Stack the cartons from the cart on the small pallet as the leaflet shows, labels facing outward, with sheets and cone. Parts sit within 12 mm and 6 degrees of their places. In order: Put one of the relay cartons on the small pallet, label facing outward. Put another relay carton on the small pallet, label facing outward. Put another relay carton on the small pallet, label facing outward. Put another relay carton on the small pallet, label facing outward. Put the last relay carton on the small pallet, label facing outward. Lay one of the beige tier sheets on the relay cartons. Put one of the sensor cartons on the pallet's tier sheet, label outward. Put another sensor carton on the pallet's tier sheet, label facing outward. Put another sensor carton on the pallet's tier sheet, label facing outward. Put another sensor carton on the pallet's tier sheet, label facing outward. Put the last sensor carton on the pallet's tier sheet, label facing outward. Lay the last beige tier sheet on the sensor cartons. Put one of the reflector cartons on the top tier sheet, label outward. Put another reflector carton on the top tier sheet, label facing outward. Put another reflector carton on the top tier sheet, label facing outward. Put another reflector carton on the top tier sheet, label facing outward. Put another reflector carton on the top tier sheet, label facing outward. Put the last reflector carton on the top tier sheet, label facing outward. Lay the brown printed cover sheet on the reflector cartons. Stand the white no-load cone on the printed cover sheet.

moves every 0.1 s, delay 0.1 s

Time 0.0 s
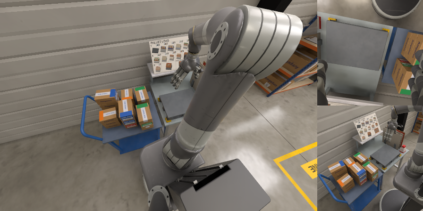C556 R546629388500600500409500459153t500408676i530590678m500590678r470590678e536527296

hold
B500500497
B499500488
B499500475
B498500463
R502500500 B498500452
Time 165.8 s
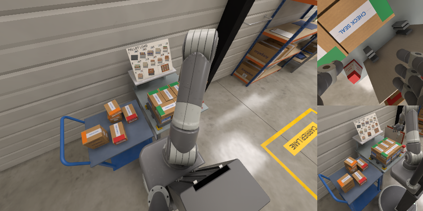C556 R572668431499597524530478593095t500438676i530553678m500556678r470556678e532549338

R522501554501533503500t500508500i500488500m500488500r500488500
R520501548502529502500t500509500i500488500m500488500r500488500
R518500543502527502500t500510500i500488500m500488500r500488500
R517501538502524502500t500511500i500488500m500488500r500488500
R514502533503520502500t500511500i500488500m500487500r500488500
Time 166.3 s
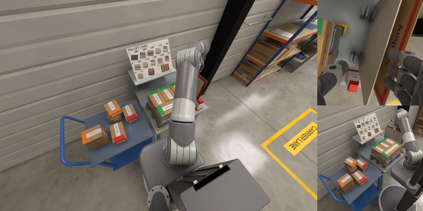C556 R583668458507597521578481560067t500449676i530536678m500539679r470538678e532574358

R510504523503514501500t500512500i500488500m500487500r500488500
R506504512502508500500t500512500i500488500m500487500r500488500
R503503505t500513500i500495500m500494500r500494500
Rt500513500i500495500m500494500r500494500
Rt500513500r500496500
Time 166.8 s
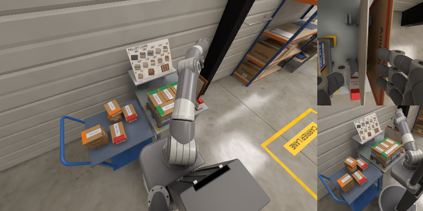C556 R587669467510597522587481545034t500465676i530521678m500522679r470523678e537589364

Rt500503499i500499500m500498499r500499500
Rt500507498i500496499m500495499r500495499
Rt500505500i500499500m500499500r500499500
Rt500506499i500498499m500497499r500497499
Rt500510496i500495498m500495498r500495498
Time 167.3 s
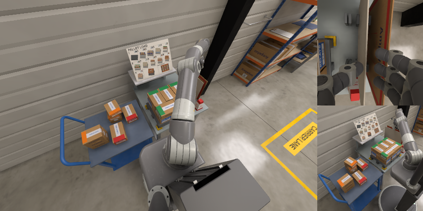C556 R587669467510597522587481545018t500476676i530518678m500518678r470518678e537589364

Rt500501500i500500501m500500499r500499500
Rt500504499i500499500m500499500r500498500
Rt500498502i500503501m500504501r500503501
Rm500503501
hold
hold
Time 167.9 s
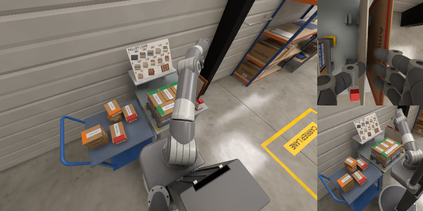C556 R587669467510597522587481545015t500480675i530518678m500518678r470518678e537589364

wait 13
R501502497499500500500
R502504494498501499500
R502508493497501499500
R501512493497501499500
R501515495498500499500
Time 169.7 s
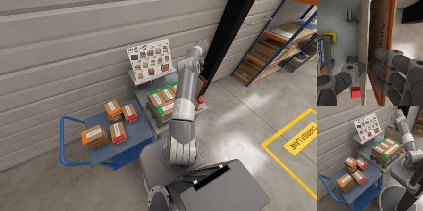C556 R588672465511598519588482545016t500479675i530518678m500518678r470518678e537589364

R501515498499500499500
R500513499
R500511500
R500507500
R500504500t500503500i500497500m500497500r500496500
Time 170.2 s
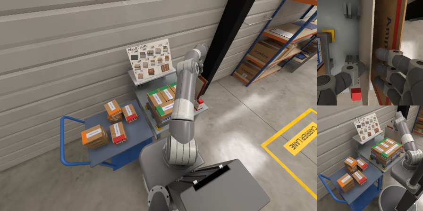C556 R588679464512598518588481545016t500479675i530518678m500518678r470518678e536592365

Rt500504500i500496500m500496500
Rt500504500i500496500m500496500r500495500
Rt500504500i500496500m500496500r500495500
Rt500504500i500496500m500496500r500495500
Rt500504500i500496500m500496500r500495500
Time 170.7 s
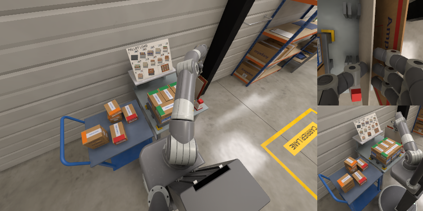C556 R588680464512598518588481545007t500484675i530513678m500514678r470512678e536592365

Rt500504500i500496500m500496500r500495500
Rt500501500i500495500m500496500
Ri500499500m500499500r500499500
Rt500508497i500497498m500497499r500496498
Rt500516492i500493496m500494497r500492496
Rt500522489i500490495m500491495r500489495
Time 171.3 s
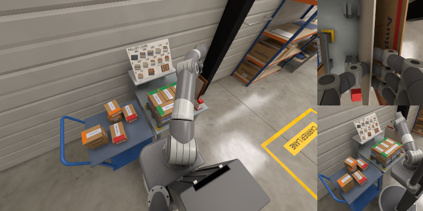C556 R588680464512598518588481545000t500487676i530510678m500509678r470508678e536592365

Rt500520490m500491496
Ri500490496m500491496r500489495
R500499500
R500495499
R501491498
R502483496
R503478495
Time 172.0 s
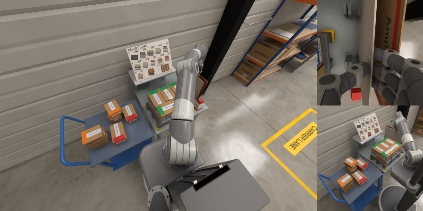C556 R588679463512598518587481545000t500488675i530509677m500509677r470508678e536591364

R503477495
R502481494
R502489496
R501495498
R501499499
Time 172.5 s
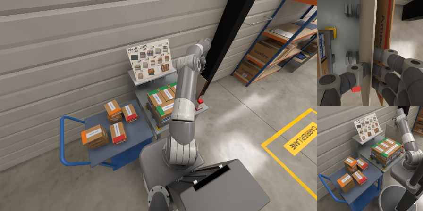C556 R589668461512598518587481545000t500488675i530509677m500509677r470508678e536584362

hold
hold
hold
R500499500
R500495500e498497501
R500487500e498489501
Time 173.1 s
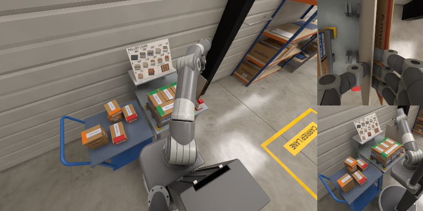C556 R590668460512598518588481545000t500488675i530509677m500509677r470508678e536584362

R500479500e499481500
R500475499e500477499
R499475499e500478499
R499479500e500481500
R500481500e500482500
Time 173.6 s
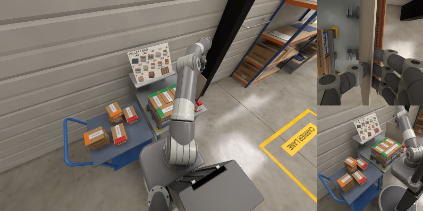C556 R590666460512598518588481545000t500488675i530509677m500509677r470508678e535585362

R501483500e500482500
R500485500e500482501
R500490500e500486501
hold
hold
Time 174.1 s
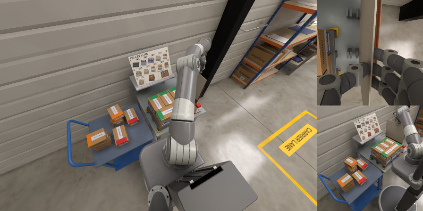C556 R590668461512598518587481545000t500488675i530509677m500509677r470508678e535585362

hold
hold
hold
R500495497
R500490492499501501500
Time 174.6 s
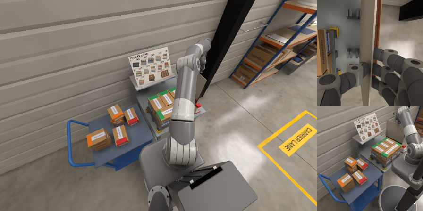C556 R590668460512598518588481545000t500488675i530509677m500509677r470508678e535585362

R501480485498502502500
R502472479497503503500
R502463472497504504500
R500458465496505506500
R498457460496506508500
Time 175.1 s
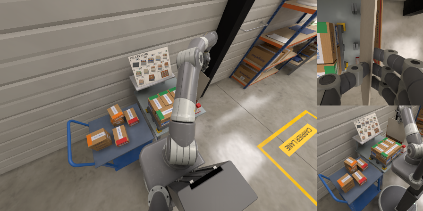C556 R590654449508599514591487540000t500488675i530509677m500509677r470508678e534574357

R496459457497507511500
R492465453497507514500
R487471450497507516500
R481480449498507518500
R476488449499507521500
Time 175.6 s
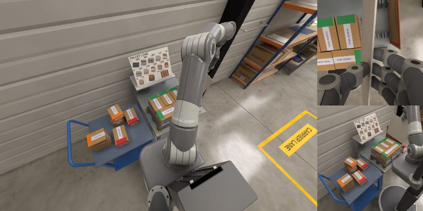C556 R585635425486598510595511528000t500488675i530509677m500509677r470508678e534554343

R472498449500507523500
R470504452502507524500
R469510457503507523500
R469514461503508522500
R470518466503508521500
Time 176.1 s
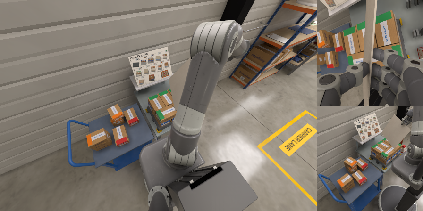C556 R568636399450585519586547517000t500488675i530509677m500509677r470507677e536540325

R473520469504509521500e508498494
R476522473504510519500
R478524475504510518500
R480525477503510517500i500489496m500492497
R482526479503511516500
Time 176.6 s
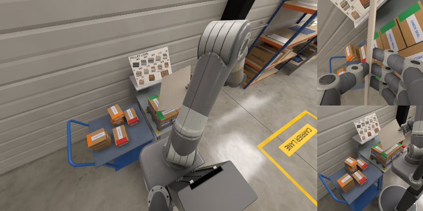C556 R554647384429561536567574508000t500488675i530509677m500509677r470507677e540538321

R484528481503512515500
R485529482503512515500
R487530483502513514500
R489531484501513513500
R490532484501513513500
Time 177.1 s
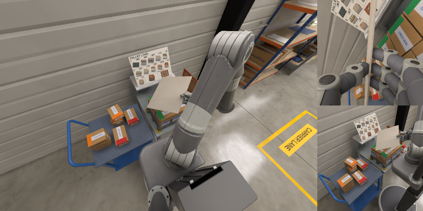C556 R546663375427538556545589499000t500488675i530509678m500509677r470507677e552546328

R490533485501513513500
R492534486501514512500
R493535486501515511500
R494536486502516510500
R495537487502516509500
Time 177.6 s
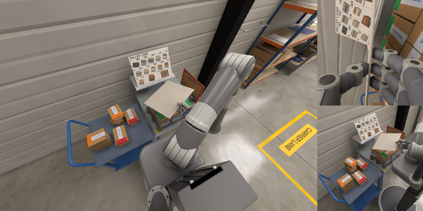C556 R541681368438520576522597492000t500488675i530509678m500509677r470507677e573568336

R496536487501516508500
R497533488501515507500
R498527490501513505500
R499521492501510504500
R500514495500507502500i500488495r500490496
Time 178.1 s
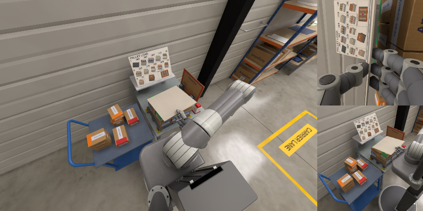C556 R540698362459511591507599491000t500488675i530509678m500509677r470507677e595600332

R500509497500504501500
R500504498500502501500
R500501499
hold
hold
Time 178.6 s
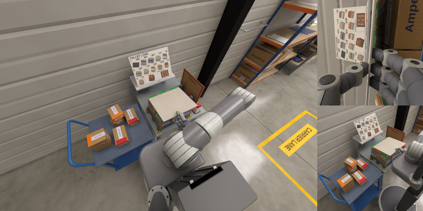C556 R540702361464510593504599491000t500488675i530509678m500509677r470507677e600608329

hold
R500501500
R499504500
R499508499
R499511499500501500500
R499514499
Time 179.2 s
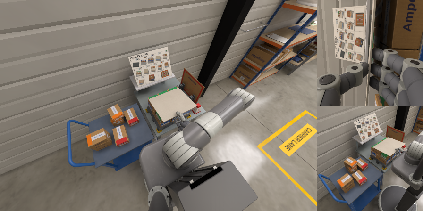C556 R540704361464510593504599491000t500488675i530509678m500508677r470507677e600610329

R499516500
R500515500
R500513500
R500511499
R500508500
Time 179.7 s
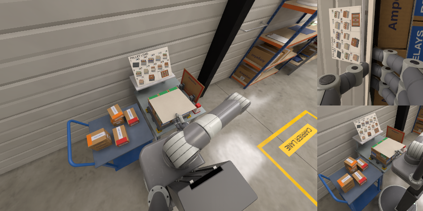C556 R540712361465510593504600491000t500488675i530509677m500508677r470508678e601619329

R500506500
R500503500t500515493i500492496m500494498r500492497
R500501500t500505498i500497499m500498499r500497499
Rt500499500i500501500m500501500r500501500
Rt500498500i500502500m500502500r500502500
Rt500497500i500503500m500503500r500503500
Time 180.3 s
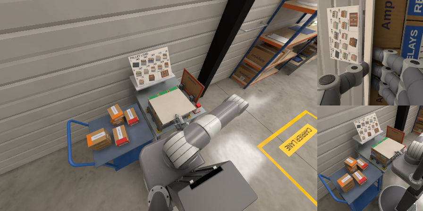C556 R540714361465510593504599491000t500486676i530510678m500510678r470509678e601622329

Rt500496500i500504500m500504500r500504500
Rt500495500i500506500m500506500r500507500
Rt500497500i500505500
Rt500498500
hold
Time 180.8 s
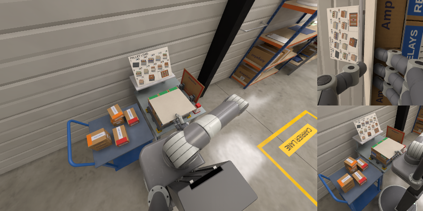C556 R540714361465510593504599491012t500481676i530516678m500516677r470516678e601622329

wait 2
R502500498
R505500496500499499500m500501501
R510500493499498499500
R514500490499497500500
R516499491499496500500
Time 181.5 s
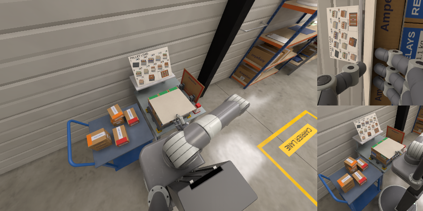C556 R542714359464511592505599490014t500481676i530517678m500518678r470517678e601620328

R516497494499495500500
R514494499499496500500
R510492502499496500500e493483509
R507491503499497500500
R505492504499498500500
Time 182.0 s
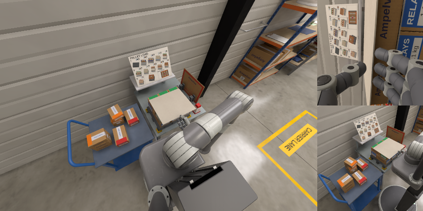C556 R550712356456513589506599488014t500481676i530517678m500518678r470517678e600613329

R502495504
R498498505
R495500509
R493500513
R492500515
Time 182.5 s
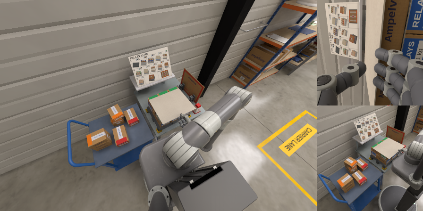C556 R550710360455514588506599488014t500481676i530517678m500518678r470517678e597609332

R492500515
R493499513
R495499510
R497500506
R498500503
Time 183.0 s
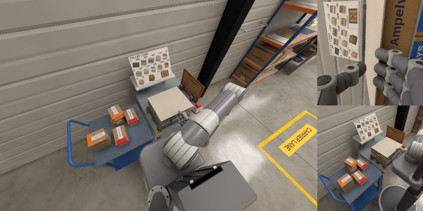C556 R546710367455514588506599488014t500481676i530517678m500518678r470517678e593608338

hold
R500500499
R501500497
R502500496
hold
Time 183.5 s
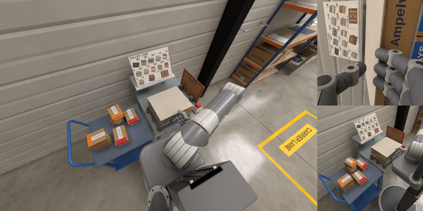C556 R546710367455514588506599488013t500481676i530517678m500517678r470517678e593608338

hold
hold
R497496499500498500500t500491500i500509500m500508500r500508500
R492491498501496499500t500483500i500517500m500517500r500517500
R485483498502493498500t500476500i500523500m500518500r500518500
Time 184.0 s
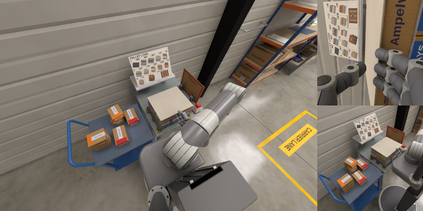C556 R546709366454514588506599488016t500479676i530518678m500519678r470519678e593607337

R477476498502490496500t500473500i500525500m500520500r500521500
R467472498502485495500t500471500i500525500m500524500r500525500
R459470499501482493500t500471500i500529500m500529500r500529500
R452473500500480492500t500470500i500529500m500529499r500532500
R448478500499478491500t500480500i500522500m500523499r500525499
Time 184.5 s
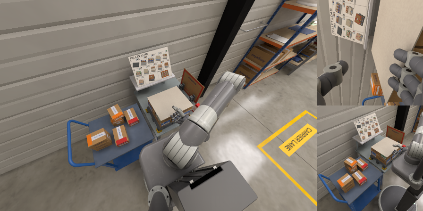C556 R531696365437516576517598493087t500443676i530555678m500552679r470553679e582591343

R447485500498478489500t500486499m500516499
R447490500497478489500t500492499
R447494500497479489500
R449498500496480488500m500501500e441466497
R451502500495481488500t500499500
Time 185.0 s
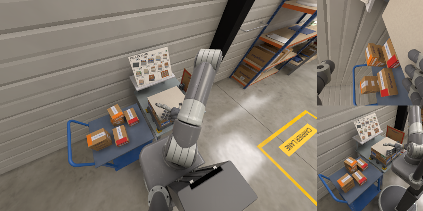C556 R501689364417534544538593500133t500421676i530577679m500577678r470578678e548569351

R452504500495482488500
R452505501496482488500
R453506502496483487500
R457508503495485487500
R458509503495487487500
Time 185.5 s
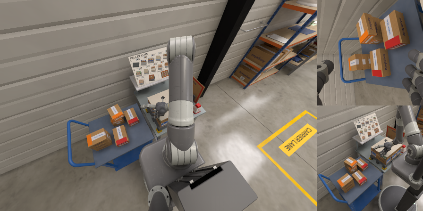C556 R475692364417555511556582509135t500420676i530577679m500578678r470578678e517557347

R458510504496488487500
R459510503497488487500
R460510504498489487500
R461511506499490487500
R461512507500491487500
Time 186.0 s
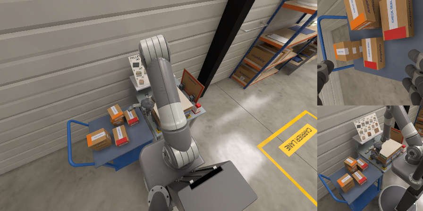C556 R452698366433573488571568518135t500420676i530577679m500578678r470578678e493555339

R461512508501491487500
R461512509502491488500
R461512510503492488500
R460512511505492488500
R459512511506492489500
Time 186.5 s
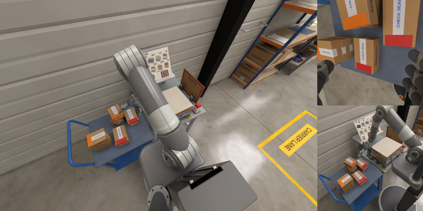C556 R431705370455587479581550532135t500420676i530577679m500578678r470578678e471562333

R459512512507492489500
R459512514507492489500
R459511515508492489500
R459512515509493489500
R461511515509494489500
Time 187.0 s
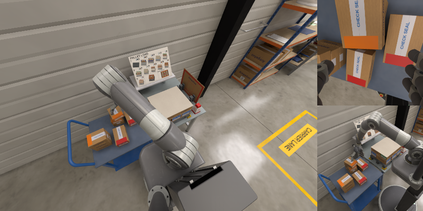C556 R409712378478596484583527550135t500420676i530577679m500578678r470578678e451576323

R464510515509495490500
R470509514508496491500
R476507512507498493500
R483504509505499496500
R490502505503500498500
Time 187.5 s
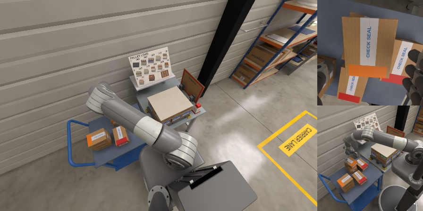C556 R392717386497600497581504559135t500420676i530577679m500578678r470578678e438596316

R496502502502500499500
hold
hold
hold
R501504501
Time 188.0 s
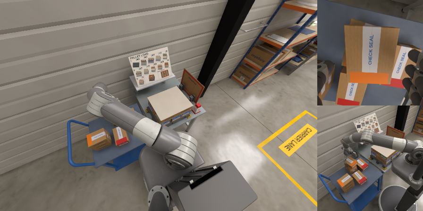C556 R389718387500600500581500559135t500420676i530577679m500578678r470578678e436600316

R502510502
R502520501
R500527501
R500530500
R500528500
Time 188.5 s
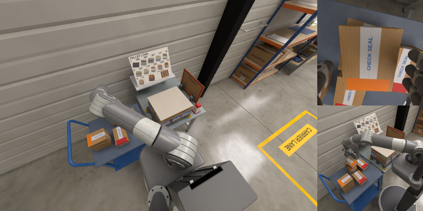C556 R389726388500600500581500559135t500420676i530577679m500578678r470578678e436605317

R500520500
R500512500t500505500i500497499m500496500r500495500
Rt500513500i500489499m500488500r500487500
Rt500512500i500489500m500488500
Ri500488500m500488500r500487500
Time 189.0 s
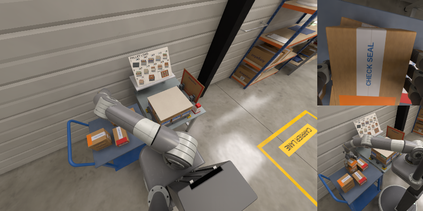C556 R389736388500600500581500559126t500425676i530573678m500573678r470573678e436612319

R501500500t500494500i500487500m500488500r500487500
Rt500495500i500500501m500499500r500499500
Rt500507502i500499501m500499501r500498501
Rt500521503i500497501m500497501r500497501
Rt500527502i500489500m500490501r500492501
